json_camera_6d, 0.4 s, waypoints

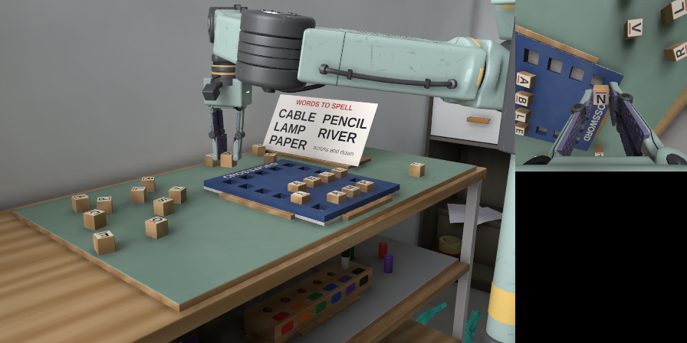R -59 -43 1062, 0 96 27, -92 -11 38, 25. Base. Camera 335, -1 -96 -27
{"arm": {"position": [-0.059, -0.043, 1.062], "rotation": [-0.390, 0.243, -0.888, -0.921, -0.106, 0.375], "gripper": 0.025}, "base": [0.000, 0.000, 0.000]}

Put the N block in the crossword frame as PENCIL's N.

{"arm": {"position": [-0.013, -0.031, 1.017], "rotation": [0.355, 0.242, -0.903, -0.935, 0.100, -0.341], "gripper": 0.016}, "base": [0.000, 0.000, 0.000]}
